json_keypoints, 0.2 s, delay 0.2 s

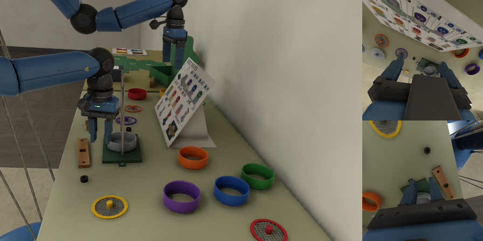R 279 -147 108, 0 1 -100, -87 50 0, 32. L 588 58 283, 0 0 -100, 0 -100 0, 94. Base. Camera 104 -940 513, 44 81 -38, 89 -44 9
{"right": {"points": [279.0, -147.3, 228.3, 301.8, -159.6, 108.3, 256.4, -133.5, 108.4]}, "left": {"points": [588.0, 57.5, 402.7, 588.0, 0.5, 282.7, 588.0, 114.5, 282.8]}, "base": [0.0, 0.0, 0.000]}

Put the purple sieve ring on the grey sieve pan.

{"right": {"points": [322.3, -231.6, 227.2, 345.2, -245.0, 107.3, 299.9, -219.0, 107.1]}, "left": {"points": [588.6, 57.9, 402.3, 588.6, 0.9, 282.3, 588.6, 114.9, 282.3]}, "base": [0.1, 0.1, 0.000]}
